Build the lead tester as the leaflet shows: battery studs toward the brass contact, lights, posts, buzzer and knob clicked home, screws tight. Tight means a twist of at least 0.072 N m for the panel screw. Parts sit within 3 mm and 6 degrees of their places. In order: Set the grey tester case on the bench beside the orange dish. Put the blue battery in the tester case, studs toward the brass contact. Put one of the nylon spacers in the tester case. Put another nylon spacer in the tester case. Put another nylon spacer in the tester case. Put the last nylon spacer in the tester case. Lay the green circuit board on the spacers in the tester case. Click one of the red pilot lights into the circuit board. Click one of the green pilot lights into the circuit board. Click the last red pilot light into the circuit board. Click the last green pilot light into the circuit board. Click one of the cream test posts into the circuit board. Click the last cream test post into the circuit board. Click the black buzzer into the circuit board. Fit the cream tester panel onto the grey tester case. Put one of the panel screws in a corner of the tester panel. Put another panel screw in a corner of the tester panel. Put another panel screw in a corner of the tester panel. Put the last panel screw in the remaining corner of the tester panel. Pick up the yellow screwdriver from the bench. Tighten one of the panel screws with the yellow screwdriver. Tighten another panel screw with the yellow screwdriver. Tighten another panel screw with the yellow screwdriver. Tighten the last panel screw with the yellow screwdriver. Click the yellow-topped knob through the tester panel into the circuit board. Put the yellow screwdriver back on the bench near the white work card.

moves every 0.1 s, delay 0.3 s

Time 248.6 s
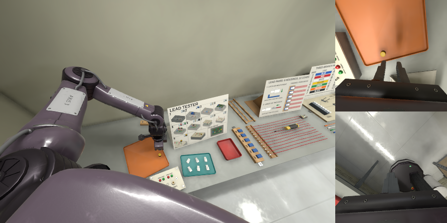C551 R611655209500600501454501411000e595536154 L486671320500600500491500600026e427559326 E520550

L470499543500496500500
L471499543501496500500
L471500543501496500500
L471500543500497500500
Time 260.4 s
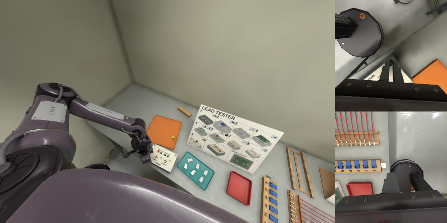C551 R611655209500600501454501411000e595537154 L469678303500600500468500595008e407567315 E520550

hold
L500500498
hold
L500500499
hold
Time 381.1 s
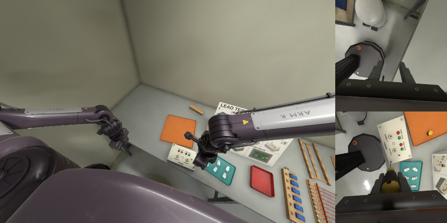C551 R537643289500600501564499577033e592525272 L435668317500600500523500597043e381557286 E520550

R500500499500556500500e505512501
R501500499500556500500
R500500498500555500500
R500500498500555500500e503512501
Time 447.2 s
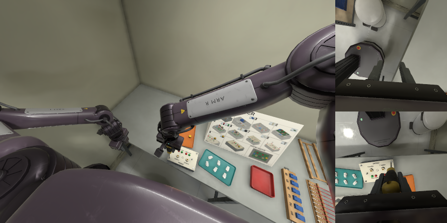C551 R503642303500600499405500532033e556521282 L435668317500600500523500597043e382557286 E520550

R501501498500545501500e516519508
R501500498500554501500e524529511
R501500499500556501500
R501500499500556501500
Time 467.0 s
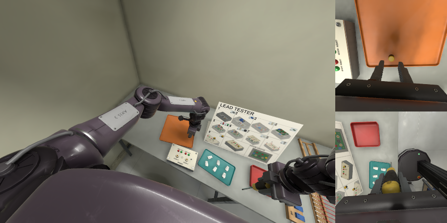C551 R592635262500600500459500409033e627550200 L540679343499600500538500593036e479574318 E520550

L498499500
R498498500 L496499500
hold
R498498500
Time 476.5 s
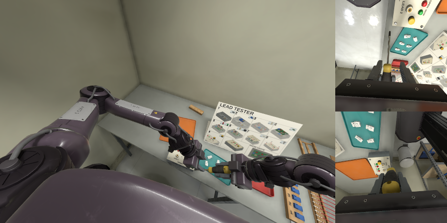C551 R554642279445581519466499406033e628554207 L543643285561576478534499594044e430576323 E520550

R499499499
hold
hold
hold
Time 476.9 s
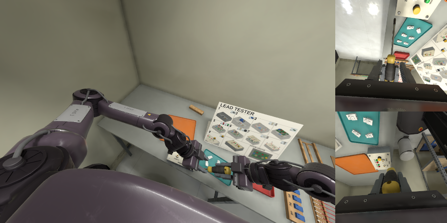C551 R555642278439576523465500406033e628555203 L544640282567570476534500594044e426577321 E520550

L499500500
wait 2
L501502499
L503505498
L507509496
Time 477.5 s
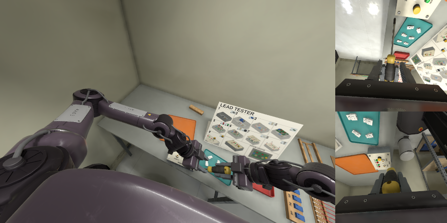C551 R555642279439576523465500406033e628555203 L544640282567570476535500594044e426577321 E520550

L511512495
L512513495
L511512495
L508509495
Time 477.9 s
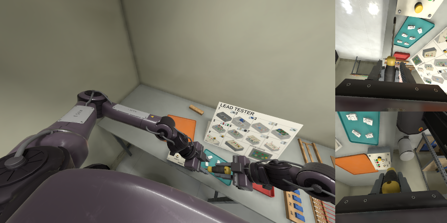C551 R555642279439576523465500406033e628555203 L547643281567570475535500594044e429579321 E520550

L504505497e508501501
hold
L499500500
hold
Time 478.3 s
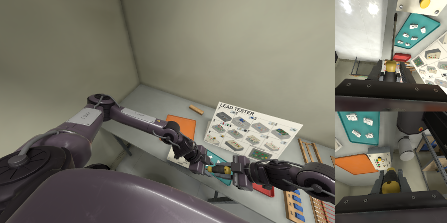C551 R554642279439576523465500406033e627555203 L551648280567570476535500594044e434583321 E520550

L499499499500500500472
L499499499
hold
hold
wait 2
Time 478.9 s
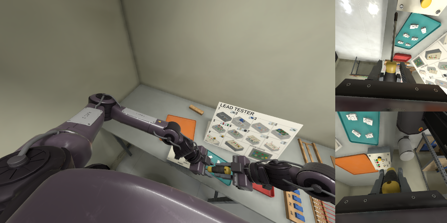C551 R554643279439576523465500406033e628555203 L552649280567570476535500594044e436583321 E520550

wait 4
R499499499500500500515
hold
hold
hold
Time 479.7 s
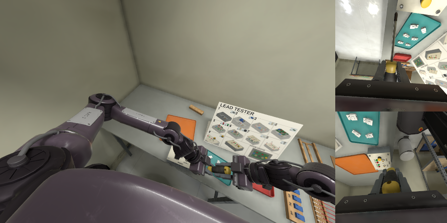C551 R554643279439576523465500406033e628555203 L552649280567570476535500594026e436583321 E520550

hold
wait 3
R501496498
R505491497
R511484495
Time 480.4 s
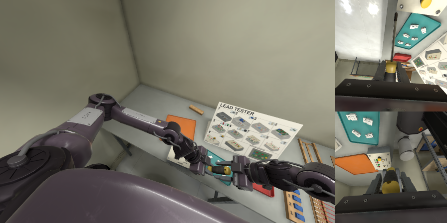C551 R555642278439576523465500406048e628555203 L552649280567570476535500594026e436583321 E520550

R517479492
R523481486499500496500
R527488480497500492500
R527499476495501488500
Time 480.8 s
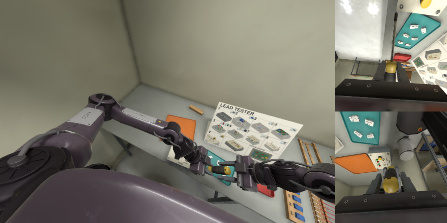C551 R558639277439576523465500406048e627555198 L552649279567570476535500594026e436583321 E520550

R527509473493501484500
R527513471493501483500
R527514471493501482500
R527514470493501482500
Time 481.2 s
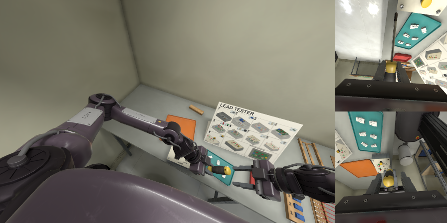C551 R571634268451585519464500407048e622556184 L552649280567570476535500594026e435583321 E520550

R528513470493502483500
R527512470493502483500
R527512469493502483500
R526512466494502486500
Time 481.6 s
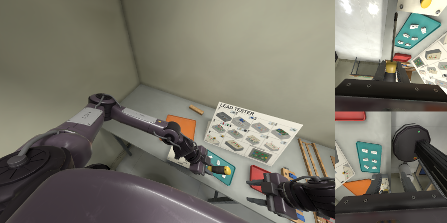C551 R582640257472595512462500407048e620557179 L552649280567570476535500594026e435583321 E520550

R524511463495501490500
R523511458497502494500e475487467 Le501501500
R522511455e466482461
R522510454500502499500e462486463
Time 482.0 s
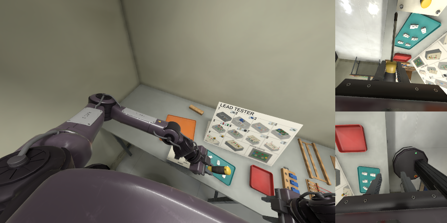C551 R594645243495600503459500409048e616556173 L552649280567570476535500594026e435583321 E520550

R521509457501503500500
R517508463
R513506470500501499500
R508504480
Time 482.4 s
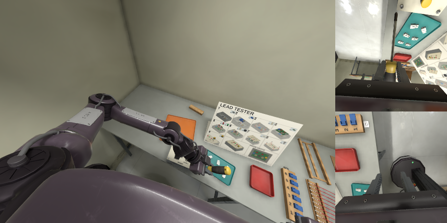C551 R606651222500600500456500410048e597549154 L552649280567570476535500594026e435583322 E520550

R504502488500501500500
R502500495
hold
R499499499
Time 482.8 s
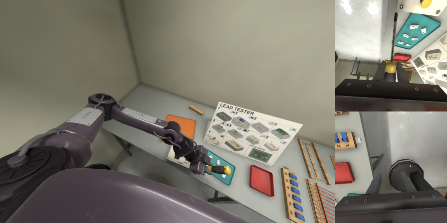C551 R612654210500600501455501411048e590546150 L552649280567570476535500594026e435583322 E520550

hold
hold
L498500500501500502500
L498500500502500505500
L497501500503500510500
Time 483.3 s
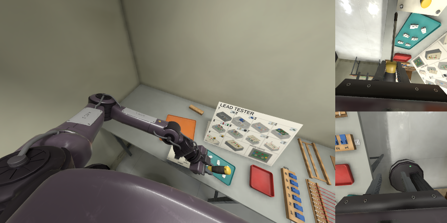C551 R612654209500600501454501411048e590545150 L552649280567570476535500594026e435583322 E520550

L496502500505500515500
L495503501508500520500
L493503502509500525500e562475505
L493502502510500527500
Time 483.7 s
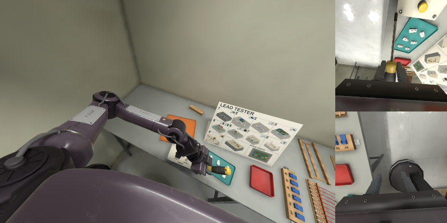C551 R612654209500600501454500411048e590545150 L551649280558578478535500594026e440581323 E520550

L492501502510500527500e569472490
L492500501509500523500e560469486
L493499501507500518500e547470485
L495499501505500512500e531481487
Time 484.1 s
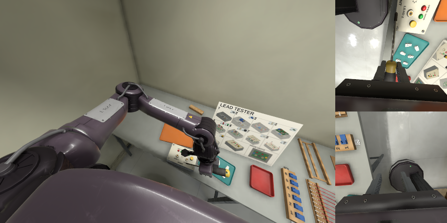C551 R612654209500600501454500411048e590545149 L549651281526596490535500594026e464572324 E520550

Re501503500 L496499501503500507500e519488491
Le510493495
hold
hold
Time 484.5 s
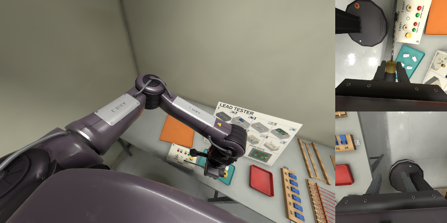C551 R611654210500600501454500411048e589546150 L546651282502600500535500594026e484561319 E520550

hold
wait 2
B500498499
B499493495
B497485490
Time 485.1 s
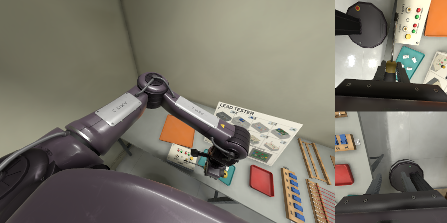C551 R612654209500600501454500411048e589546149 L546651282500600500535500594026e486559318 E520550

R501500498500500500500 B495476485
B493469480
B491463475
B490458472
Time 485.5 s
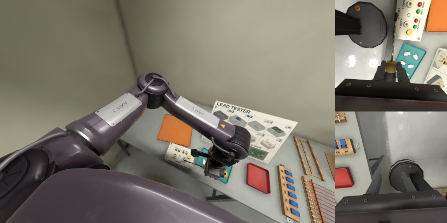C551 R613653209500600500454500411048e590546149 L547651281501600500535500594026e486559317 E520550

B490453469
B489450467
B488448466
B488447465
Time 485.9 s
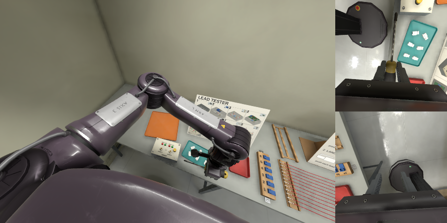C551 R612654209500600500454500411048e588546152 L547651282500600500535500594026e483559319 E520550

B488448465
B488449466
B489452468
B490455470
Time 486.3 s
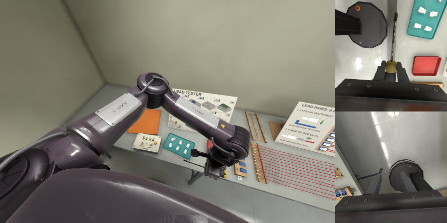C551 R612654209500600500454500411048e587546152 L546651282500600500535500594026e482559319 E520550

B491460474
B492466478
B494473482
B496481487
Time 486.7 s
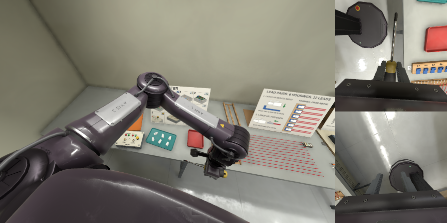C551 R611654210500600501454500411048e587546152 L546651282500600500535500594026e482559319 E520550

B498489492
B500495496
B505496496
B513492492
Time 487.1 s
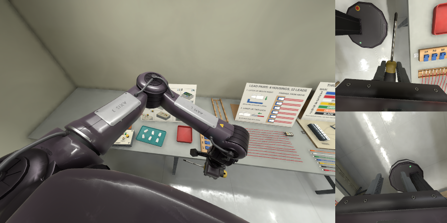C551 R611654210500600501454500411048e588546151 L545651283500600500535500594026e484559319 E520550

B522485486
B530479481
B537474476
B542470472
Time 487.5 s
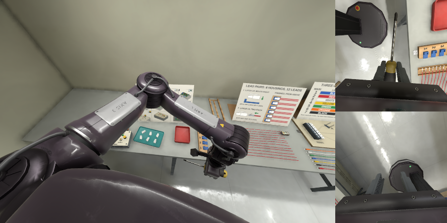C551 R613653210500600501454501411048e591546150 L547651283501600500535499594026e487559318 E520550

B547466468
B550464466
B552462465
B553462464
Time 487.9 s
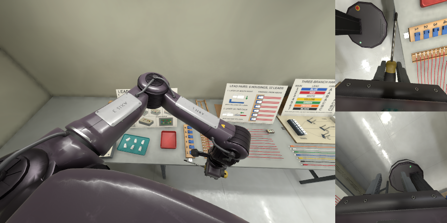C551 R612654210500600500454500411048e588546149 L547651282500600500535500594026e483559316 E520550

B553462464
B551463465
B548465468
B543469471
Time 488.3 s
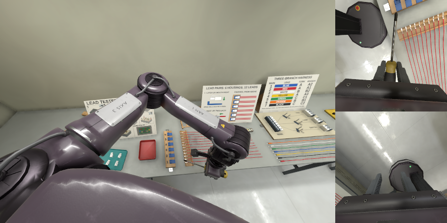C551 R612654209500600500454500411048e589546149 L546651282500600500535500594026e486559317 E520550

B537474475
B531479479
B523484484
B515489490
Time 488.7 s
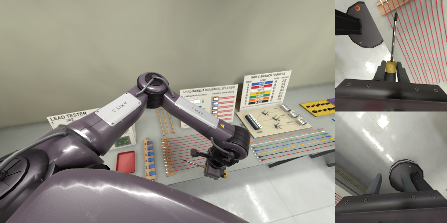C551 R611654209500600500454500411048e588546148 L546651281500600500535500594026e485559317 E520550

hold
hold
hold
hold
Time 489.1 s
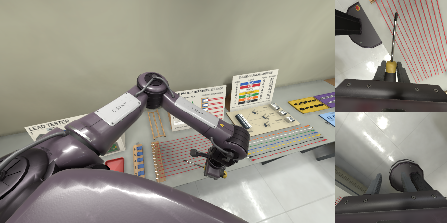C551 R611654209500600500454500411048e587546148 L545651281500600500535500594026e484559317 E520550

hold
hold
hold
hold
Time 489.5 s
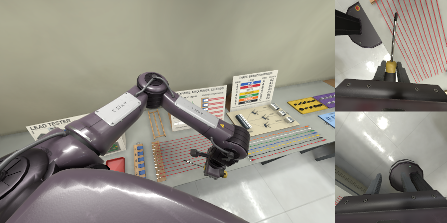C551 R612653210500600501454501411048e590546150 L547651282501600500535500594026e487559318 E520550

hold
hold
L499501504500498500500
L499504509500496500500e501494500
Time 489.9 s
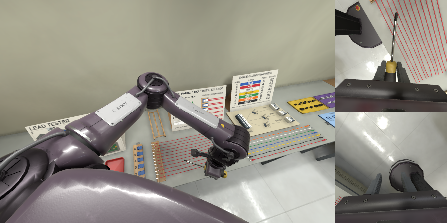C551 R612654209500600500454500411048e589546149 L546651282500600500535500594026e486559318 E520550

L499507517500494500500e497492502
L499510526500491500500e493498504
L499514535500487500500e490504505
L499517542500484500500e491508504
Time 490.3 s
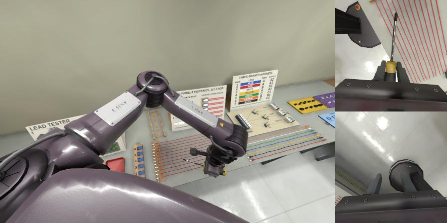C551 R612654210500600500454500411048e589546149 L546653285500600500531500595026e486558318 E520550

L499518545500483499500
L498519546500482499500
L499518546501482500500
L499519544501483500500
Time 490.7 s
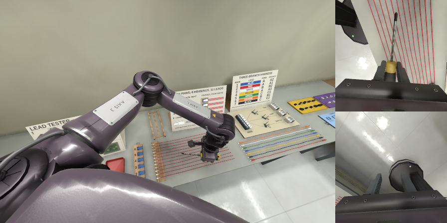C551 R612654209500600500454500411048e589546149 L547660302500600500510500600026e483560320 E520550

L499524535500487500500
L499530525500491500500
L499533512501495499500
L499533502
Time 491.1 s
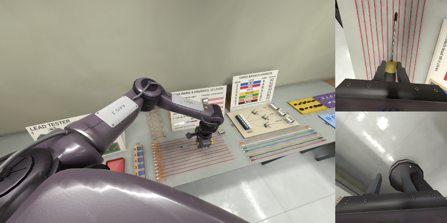C551 R612654209500600500454500411048e589546149 L547669322500600500483500599026e480566320 E520550

L499527499
L499520498
L499514499
L499509499500500500500
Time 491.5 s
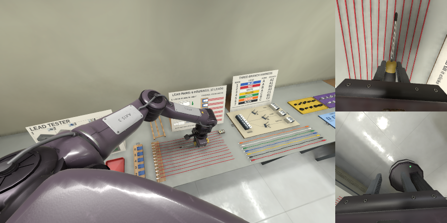C551 R612654209500600500454500411048e589546149 L547684326500600500477500597026e483575316 E520550

L499504500
hold
hold
hold
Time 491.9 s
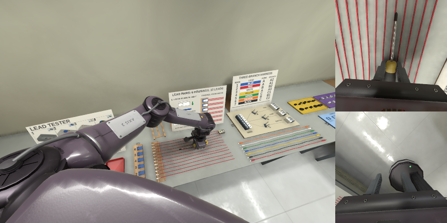C551 R612654209500600500454500411048e589546149 L547690327500600500477500597026e486580313 E520550

hold
hold
L499498499
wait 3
L498499499500500500516
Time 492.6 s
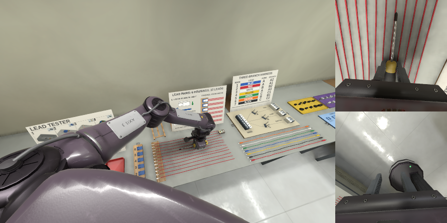C551 R612654209500600500454500411048e589546149 L547690326500600500477500597026e486580313 E520550

hold
hold
hold
hold
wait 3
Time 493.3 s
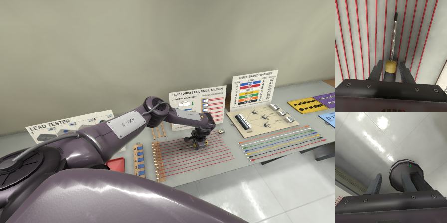C551 R612654209500600500454500411048e589546149 L547690326500600500477500597042e486580313 E520550

L499494499
L499488499
L498479499
L498471498
L496467494
L493466488e490481512
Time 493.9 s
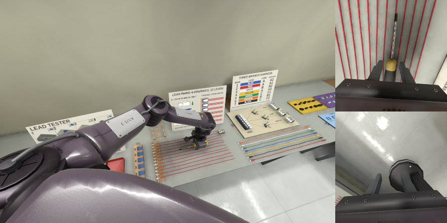C551 R612654209500600500454500411048e589546149 L547688326500600500477500597042e485578314 E520550

L489465479e485478513
L486464473e485483511
L486468473e487486508
L488475478
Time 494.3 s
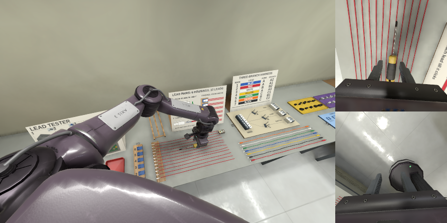C551 R612654209500600500454500411048e589546149 L546674324500600500477500597042e479570319 E520550

L492483485
L495490491
L497495496
hold
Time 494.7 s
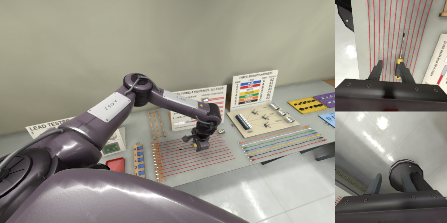C551 R612654209500600500454500411048e589546149 L540660313500600501477500597042e473563324 E520550

hold
hold
hold
hold
